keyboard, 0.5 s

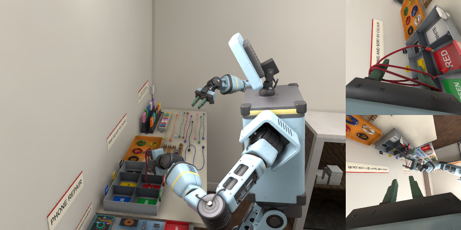R 150 516 1525, -55 44 -71, 81 9 -57, 30. L -101 687 1182, -58 40 71, 22 91 -34, 75. Base. Camera 872, 1 35 93, 100 -3 0

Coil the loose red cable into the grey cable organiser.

L> a1 f1 z5
